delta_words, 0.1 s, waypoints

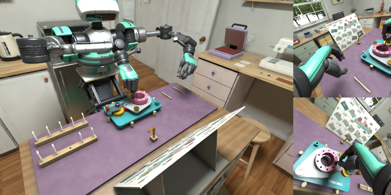R -51 411 642, 3 100 -3, 54 -4 -84, 0, tips 15 39 125, 16 56 126, 6 45 64, -10 42 58, -22 41 53. L 205 381 772, -37 88 -29, -21 23 95, 31, tips 15 -24 124, 23 -69 125, 6 -70 125, -10 -40 66, -22 -39 60. Base. Camera 558, 2 57 82, 100 -4 0

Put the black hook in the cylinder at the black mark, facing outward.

R right 0 open 1t500497500i499504500m500500500r501500500l501499501 L right 0 open 1t500500500i500499500m500499500r500499500l500500500 B500500500
